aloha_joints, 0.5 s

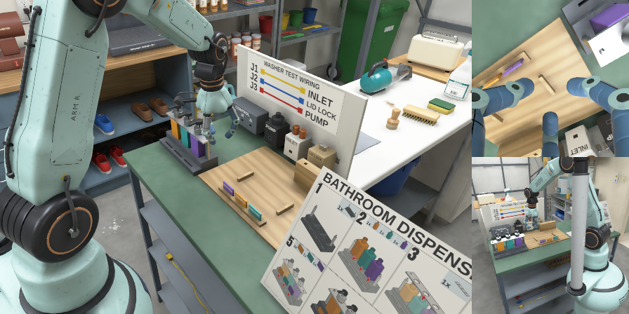R joints -7 17 107 -2 48 -4, 475 56 172, 8 -1 -100, 97 22 8, 39, tips 0 -28 146, 24 14 147, -24 14 147. Torso joints 319. Base. Camera -121 -491 679, 63 51 -59, 63 -78 1
[-0.130, 0.292, 1.864, -0.042, 0.835, -0.070, 0.28, 0.000, -0.028, 0.146, 0.024, 0.014, 0.147, -0.024, 0.014, 0.147, 0.319, 0.000, 0.000, 0.000]

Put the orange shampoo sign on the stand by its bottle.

[0.019, 0.272, 2.013, -0.031, 0.684, 0.120, 0.28, 0.000, -0.028, 0.146, 0.024, 0.014, 0.147, -0.024, 0.014, 0.146, 0.319, 0.000, 0.000, 0.000]
